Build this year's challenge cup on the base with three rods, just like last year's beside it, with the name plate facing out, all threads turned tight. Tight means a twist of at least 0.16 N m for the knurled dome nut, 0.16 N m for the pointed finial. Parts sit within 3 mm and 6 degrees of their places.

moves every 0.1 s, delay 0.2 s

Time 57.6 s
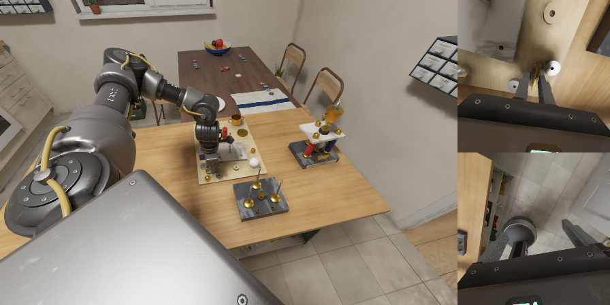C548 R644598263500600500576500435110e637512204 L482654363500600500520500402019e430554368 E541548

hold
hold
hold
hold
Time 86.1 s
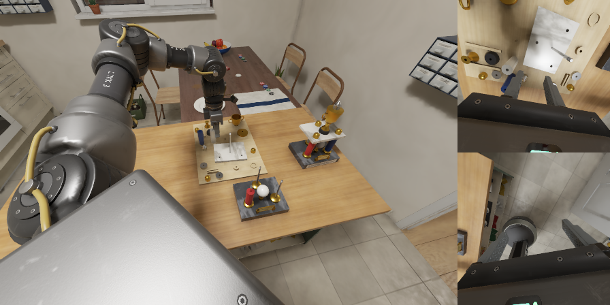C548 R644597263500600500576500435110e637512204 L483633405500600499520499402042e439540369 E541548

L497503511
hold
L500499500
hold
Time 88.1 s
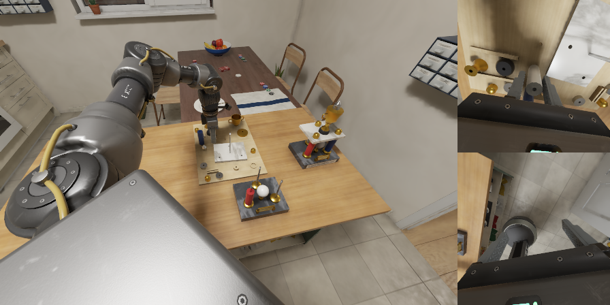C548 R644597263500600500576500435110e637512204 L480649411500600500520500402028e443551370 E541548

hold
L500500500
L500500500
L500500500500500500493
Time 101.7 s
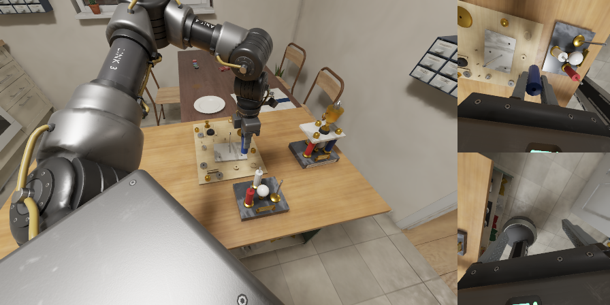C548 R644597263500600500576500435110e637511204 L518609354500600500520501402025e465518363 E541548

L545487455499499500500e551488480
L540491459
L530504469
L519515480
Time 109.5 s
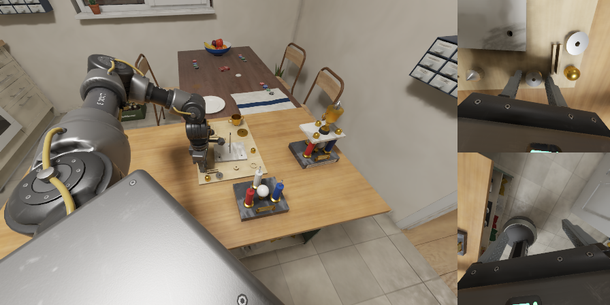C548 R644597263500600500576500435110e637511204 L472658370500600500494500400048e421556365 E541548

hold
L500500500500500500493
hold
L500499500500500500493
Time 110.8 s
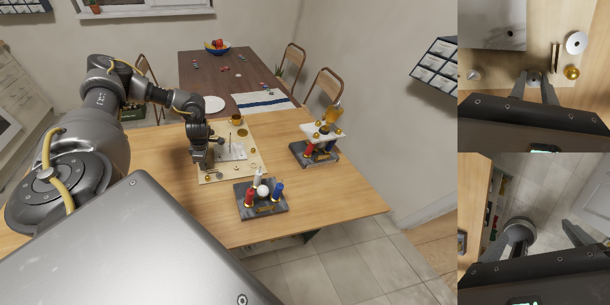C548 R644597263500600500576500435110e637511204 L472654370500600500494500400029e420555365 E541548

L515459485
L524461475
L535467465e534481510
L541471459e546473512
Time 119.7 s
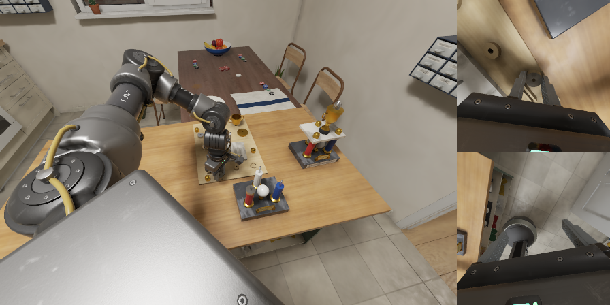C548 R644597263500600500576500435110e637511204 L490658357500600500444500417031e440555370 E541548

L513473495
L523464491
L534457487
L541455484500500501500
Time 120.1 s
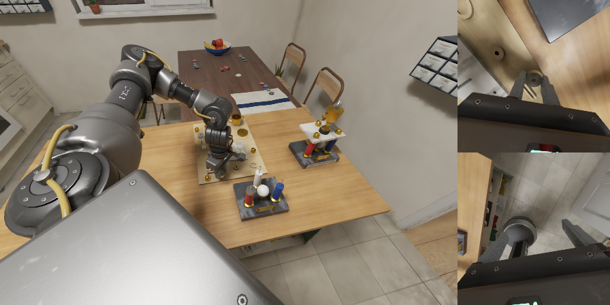C548 R644597263500600500576500435110e637511204 L496647355501600500444500417031e443550370 E541548

L544454483
L545455482
L544456482e544460490
L542458483e542456486
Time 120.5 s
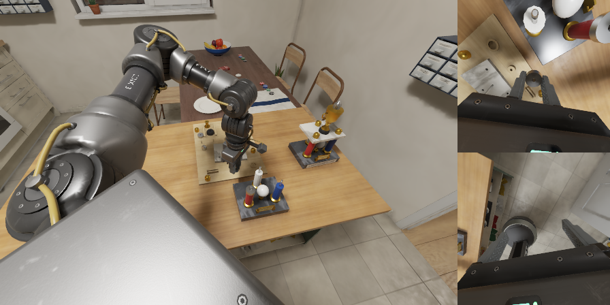C548 R644597263500600500576500435110e636511204 L512629348500600500444500417031e459539370 E541548

L537467486e536465486
L529480488e527482490
L518494493
L509502497
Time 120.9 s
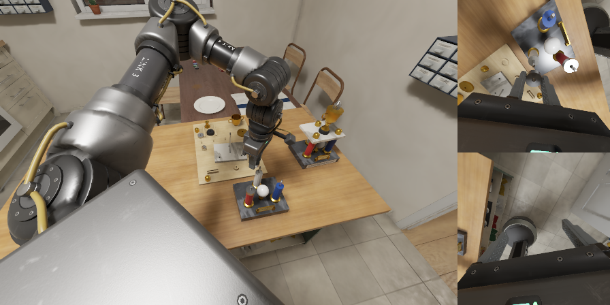C548 R644597263500600500576500435110e636512205 L525619344500600500444500417031e473526365 E541548

L502505500
hold
hold
hold
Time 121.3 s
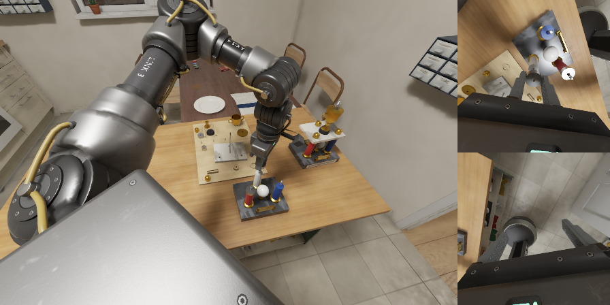C548 R644597263500600500576500435110e637511204 L527620343500600500445500417031e476527365 E541548

hold
L500501500
L500503500
L500505500
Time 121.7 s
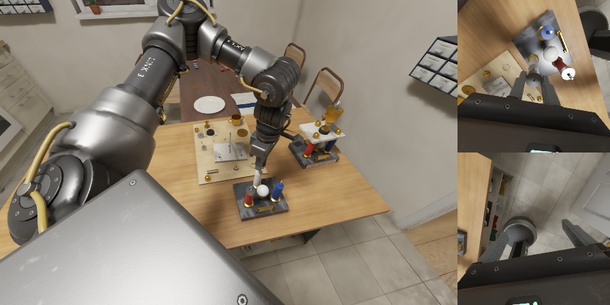C548 R644597263500600500576500435110e637511204 L527620343500600500444500417031e475527365 E541548

L499506500
L499506500
L500506500
L500506500
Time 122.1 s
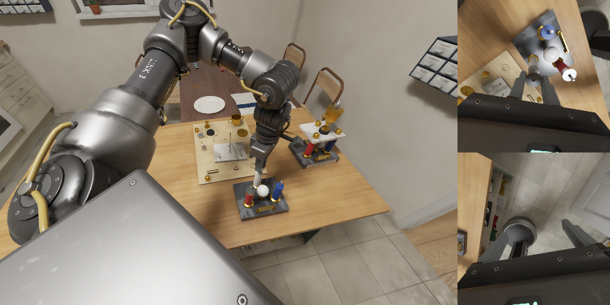C548 R644597263500600500576500435110e637511204 L527622343500600500444500417031e476528365 E541548

L500506500
L500506500
L500506500500499500500
L500507500
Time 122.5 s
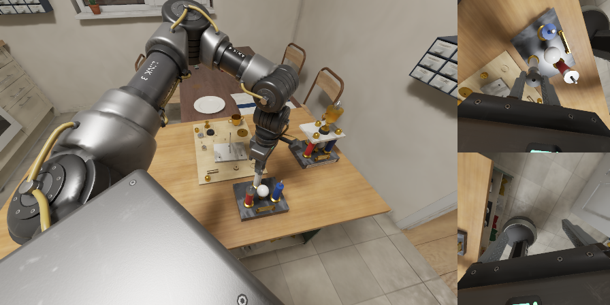C548 R644597263500600500576500435110e637511204 L527624343500600500444500417031e476530365 E541548

L500507500
L500506500
L500506500
L500506500
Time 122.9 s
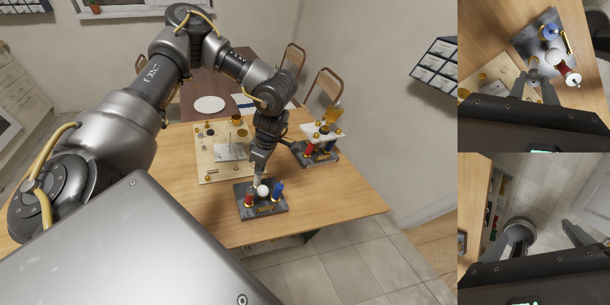C548 R644597263500600500576500435110e637511204 L527627343500600500445500416031e477532366 E541548

L499506500
L500506500
L500505500
L500504500
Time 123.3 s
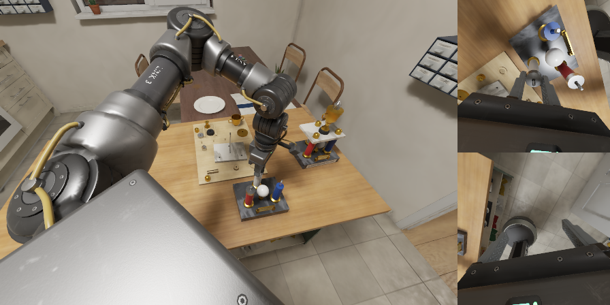C548 R644597263500600500576500435110e637511204 L527630343500600500445500416031e477534366 E541548

hold
hold
L499501499500500500510
L500501500500500500509
L500501500
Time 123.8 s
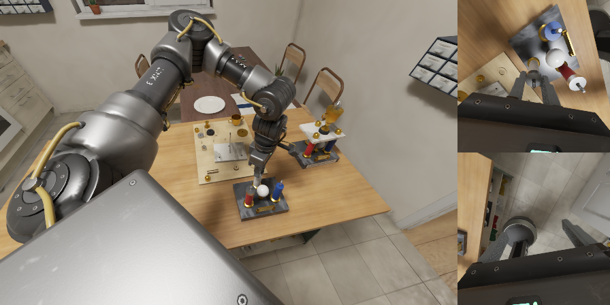C548 R644597263500600500576500435110e637512204 L527630343500600500445500416031e478535366 E541548

hold
L500498499
L500492499
L499484500
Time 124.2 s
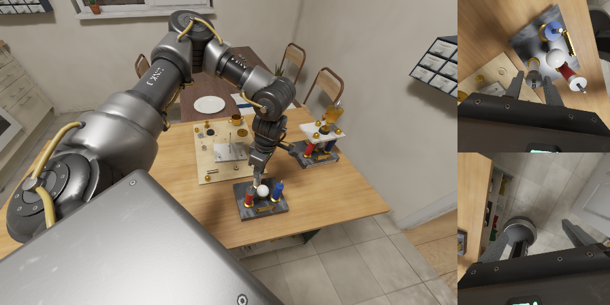C548 R644597263500600500576500435110e637512204 L527631343500600500445500416040e478535366 E541548

L497473504500499500500
L493466509500497500500
L483471520500492500500e472479500
L473482532500488500500
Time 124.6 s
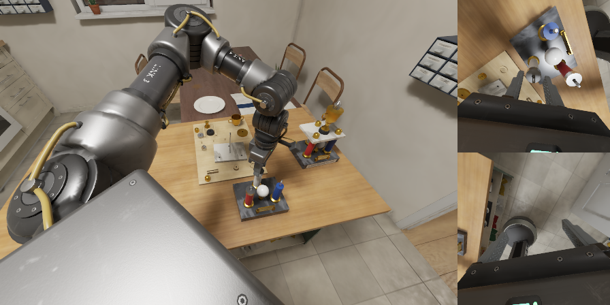C548 R644597263500600500576500435110e636511204 L526623343500600500446500416040e474529366 E541548

L463496544500483500500
L458504551500481500500
L455508554500479501500
L455508554500479501500
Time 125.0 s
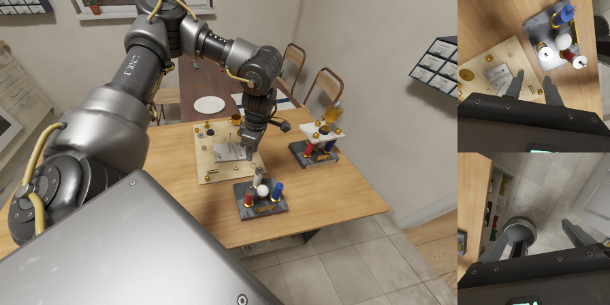C548 R644598263500600500576500435110e637512204 L514618359500600500465500407040e457528368 E541548

L455507554500479500500e458509499
L456507554501479500500
L456507554501480500500
L456508553501480500500
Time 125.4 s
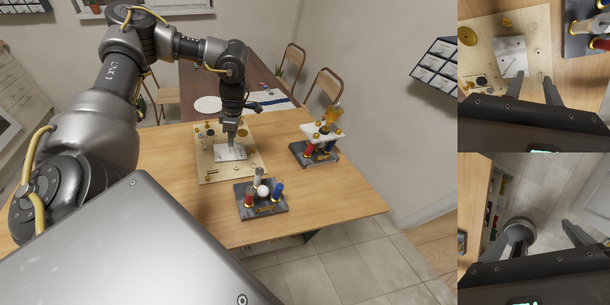C548 R644598263500600500576500435110e637512204 L496621380500600499492499400040e440532368 E541548

L456508553500479500500
L456508554501479501500
L456508554501479501500
L457509552501480501500
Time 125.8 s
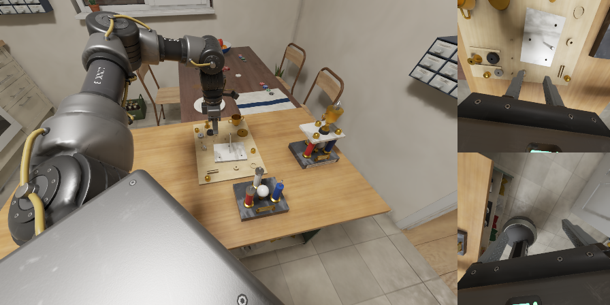C548 R644597263500600500576500435110e637512204 L482623398501600499516499401040e432536367 E541548

L464514545501483500500e507510503
L473522534501487500500e511512504
L484533521e512521505
L493541511501497501500e509529505
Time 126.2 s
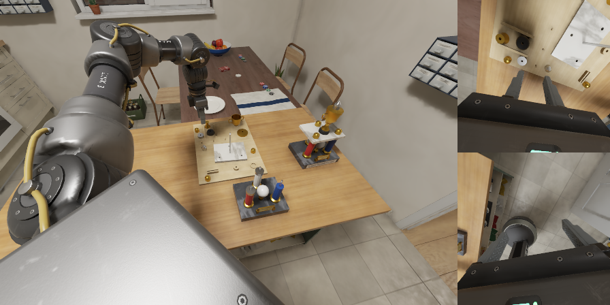C548 R644597263500600500576500435110e637512204 L466628416500600499540499408040e434540368 E541548

L499546504
L500543501
L501534500
L501522499
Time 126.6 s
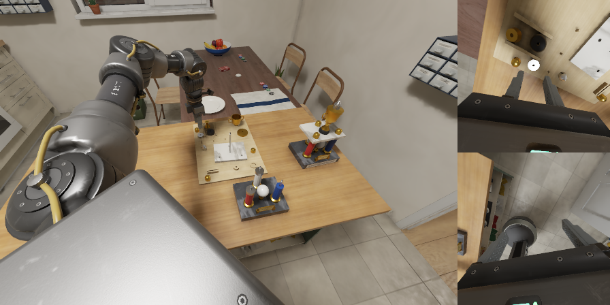C548 R644597263500600500576500435110e637511204 L463643420500600500544500410040e438551370 E541548

L501511500
hold
hold
hold
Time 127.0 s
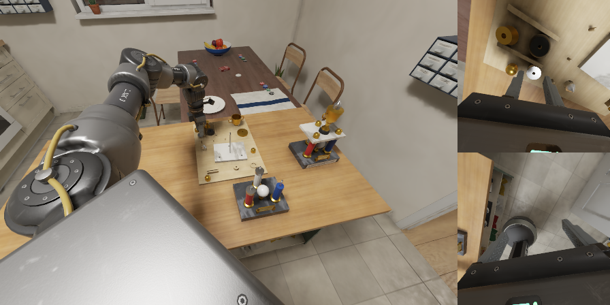C548 R644597263500600500576500435110e637511204 L463651420500600500544500410040e439555370 E541548

L500507500
L500514499
L500517499
L500514500
L500509500
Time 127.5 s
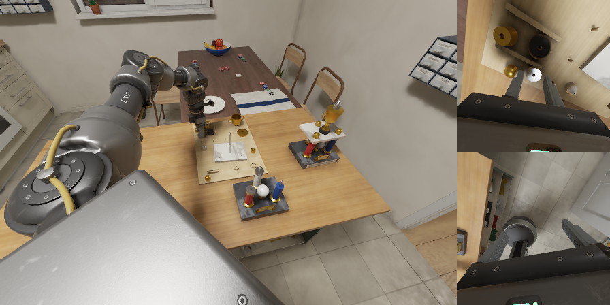C548 R644597263500600500576500435110e637511204 L463656420500600500544500410040e440557370 E541548

hold
hold
L501499500500500500493
hold
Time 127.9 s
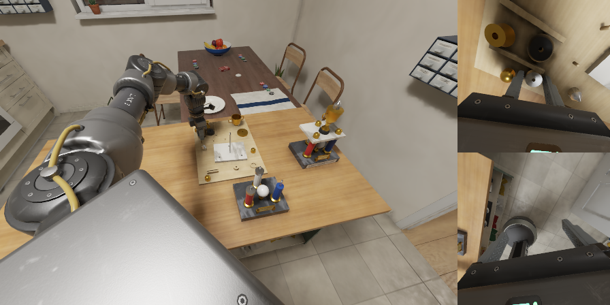C548 R644597263500600500576500435110e637511204 L463658420500600500544500410040e440559370 E541548

hold
L499500500500500500493
hold
hold
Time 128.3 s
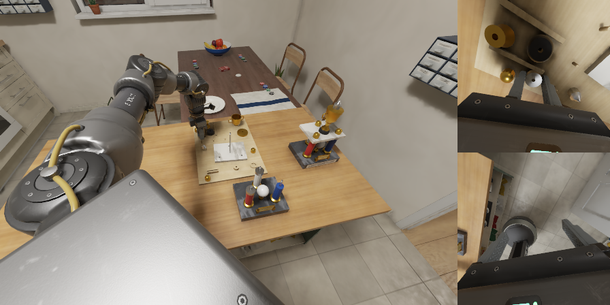C548 R644597263500600500576500435110e637511204 L463658420500600500544500410031e441559370 E541548

hold
L500500500500500500493
L500500500500500500504
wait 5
L500492500
L501483499
L503469496
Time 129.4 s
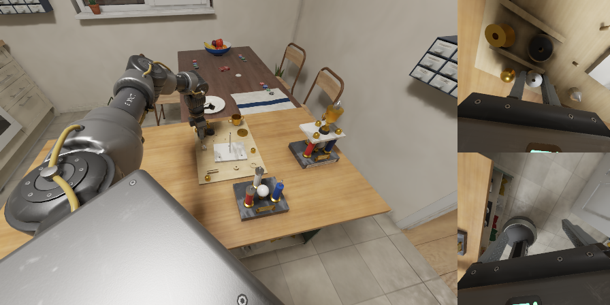C548 R644597263500600500576500435110e637511204 L463657420500600500544500410031e440558370 E541548

L508461490
L518460479
L529466467
L538474457
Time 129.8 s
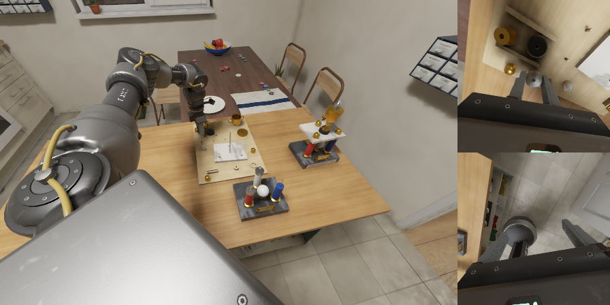C548 R644597263500600500576500435110e637511204 L466644417500600500544500410031e435550369 E541548

L543478451
L545481448e505487500
L546482447e514487502
L547481447e522480502
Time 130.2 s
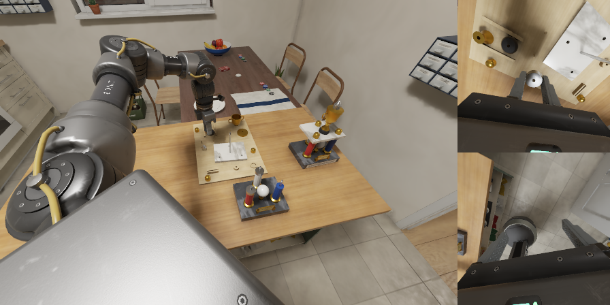C548 R644597263500600500576500435110e637511204 L482635399500600501544501410031e434545369 E541548

L547481447e528480502
L546482447499499500500e533481501
L546482447e538479500
L546482447e543476498
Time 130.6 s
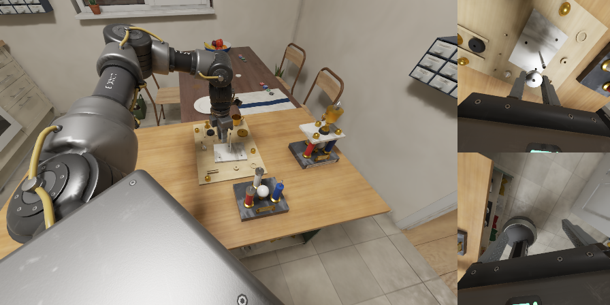C548 R644597263500600500576500435110e637511204 L499628379500600501544501410031e443538369 E541548

L546481446e547478496
L546481447e549483494
L547481446e552482490
L546482448e554474484
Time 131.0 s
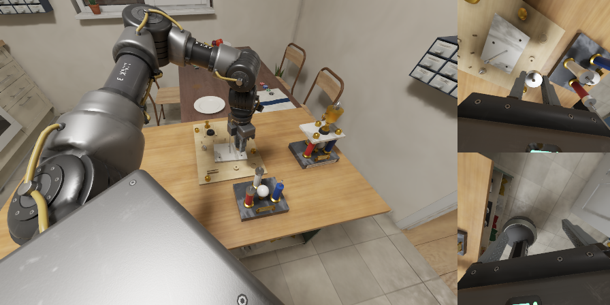C548 R644597263500600500576500435110e637512204 L514622362500600501545501411031e461530368 E541548

L545482448e556474479
L543484450e553480478
L539489454
L530501465
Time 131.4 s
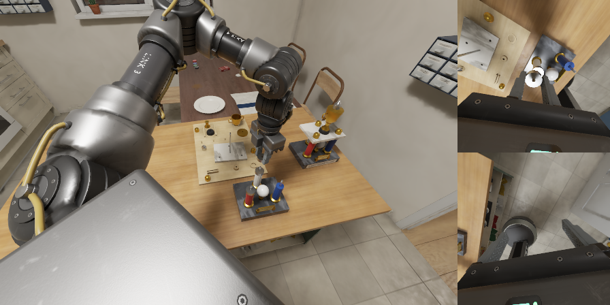C548 R644597263500600500576500435110e636511204 L534614339500600501545501411031e482521361 E541548

L520513477
L510520489
L504518496
L500511500
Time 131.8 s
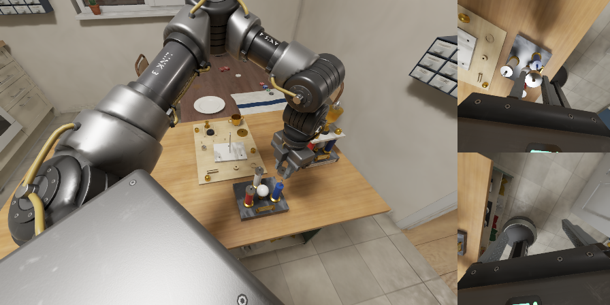C548 R644597263500600500576500435110e636511204 L543616329499600500545500411031e494523357 E541548

hold
hold
hold
hold
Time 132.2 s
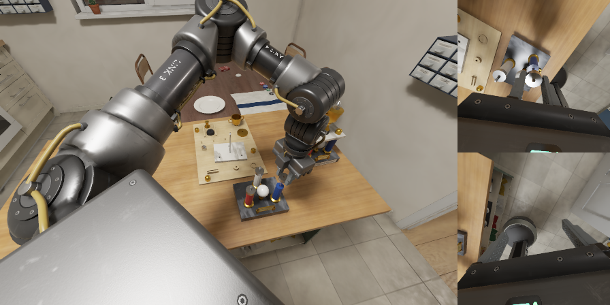C548 R644597263500600500576500435110e637511204 L544620329500600500545500411031e495525357 E541548

L499501500
L499503500
L499505500
L500506500
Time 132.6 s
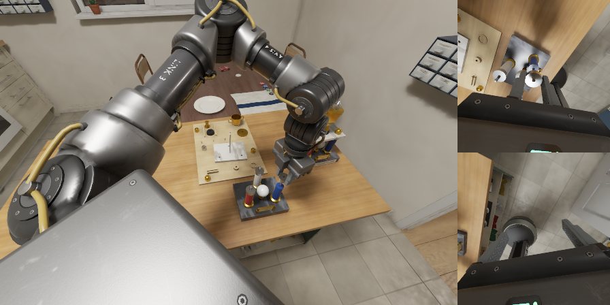C548 R644597263500600500576500435110e637511204 L543620329500600500545500411031e495525357 E541548

L500506500
L500506500
L500506500
L500506500
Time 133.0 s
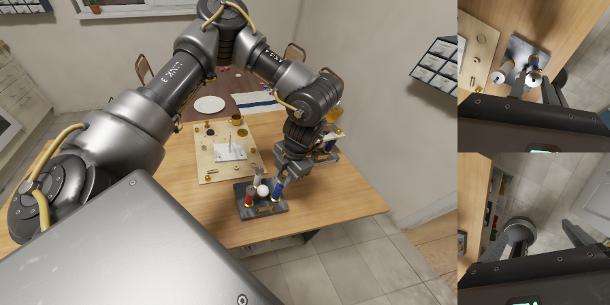C548 R644597263500600500576500435110e636511204 L543622329500600500545500411031e496527357 E541548

L500507500
L500507500
L500506500
L500506500
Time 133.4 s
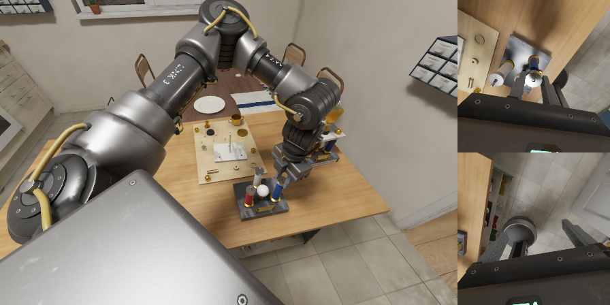C548 R644597263500600500576500435110e637511204 L543625329500600500545500411031e496529358 E541548

L499506500
L499507500
L500506500
L500506500
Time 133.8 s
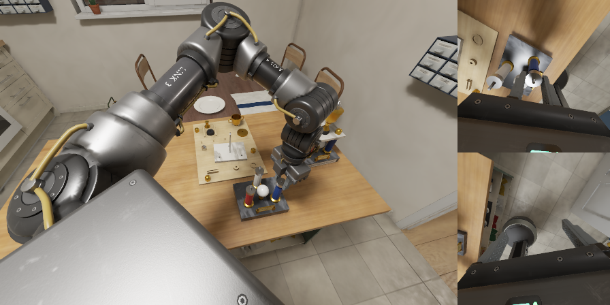C548 R644597263500600500576500435110e637511204 L543628329500600500545500411031e497531358 E541548

L500506500
L500505500
L500504500
hold
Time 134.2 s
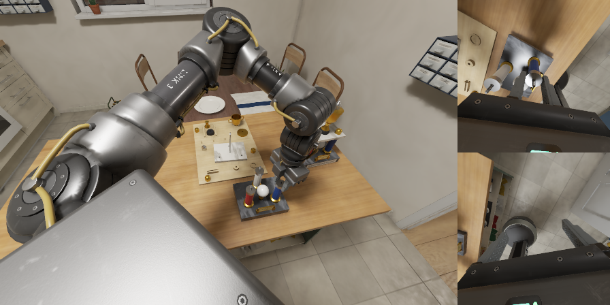C548 R644597263500600500576500435110e637511204 L543630329500600500545500411031e497533358 E541548

hold
L500501499500500500510
L500501500500500500509
hold
hold
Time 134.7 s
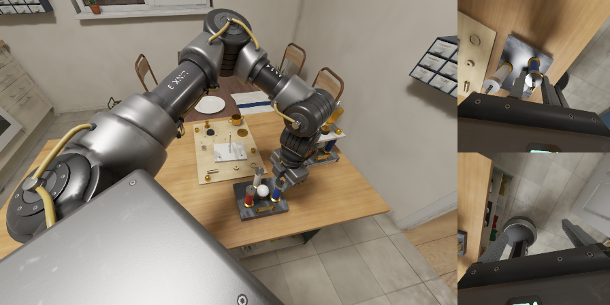C548 R644597263500600500576500435110e637511204 L543630329500600500545500411038e498533358 E541548

L500498499
L500492499
L500484500
L499470501e492476497
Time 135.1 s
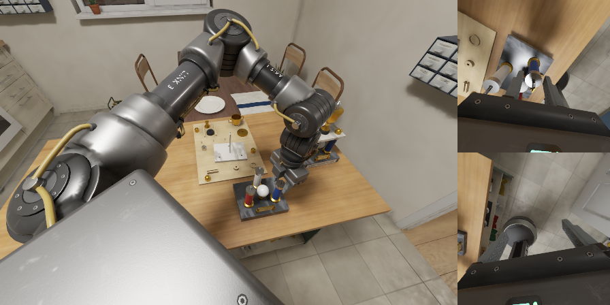C548 R644597263500600500576500435110e637511204 L543630329500600500545500411040e497533358 E541548

L498460502e488468496
L492460510e480469499
L485468520500501500493
L476484534
